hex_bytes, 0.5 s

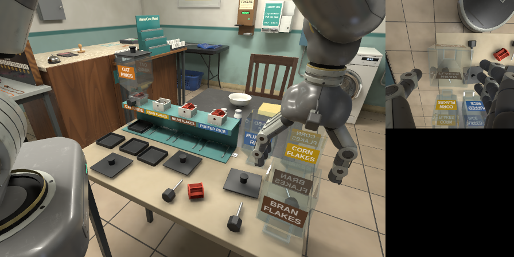R 226 286 372, 0 100 1, -85 0 52, 121, tips 0 -73 176, 30 71 178, 0 71 178, -30 71 179. Base. Camera 512, 0 48 88, 100 0 0

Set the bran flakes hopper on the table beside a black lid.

8047FA9E480681B7FA33C800800800800800800800800800800800800800800800
